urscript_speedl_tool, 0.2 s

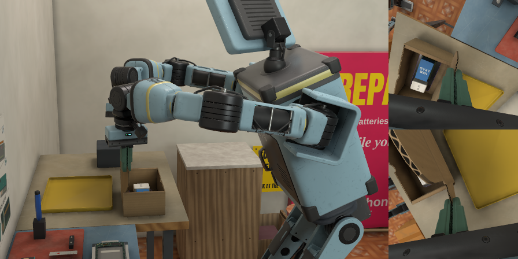R -227 521 1661, -1 97 -23, -100 0 5, 2. L -183 523 1408, -3 100 6, -93 0 -37, 2. Base. Camera 693, 1 28 96, 100 -2 0

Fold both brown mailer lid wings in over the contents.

speedl(in_tool([0.002, -0.035, 0.000, -0.23, 0.00, 1.03]), a=5) # right
rq_move(255) # right
speedl(in_tool([-0.005, -0.036, 0.000, -0.08, 0.00, -1.06]), a=5) # left
rq_move(254) # left
set_base([0.000, 0.000, 0.00])
